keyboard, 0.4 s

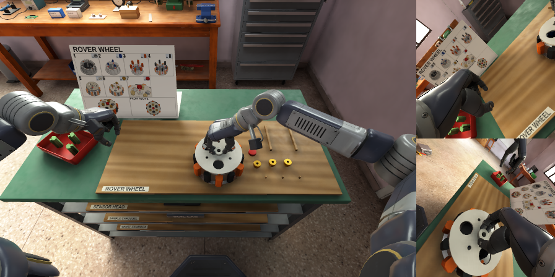R 36 530 363, -1 100 1, -99 -1 13, 21, tips 16 28 124, 24 63 126, 6 64 125, -10 43 56, -22 42 51. L -295 464 366, 0 100 0, -26 0 -96, 17, tips 15 -25 124, 15 -69 126, 6 -43 74, -10 -40 66, -21 -39 59. Base. Head 0 52. Camera 637, 0 79 61, 100 0 0

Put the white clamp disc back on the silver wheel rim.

R> f8 x15
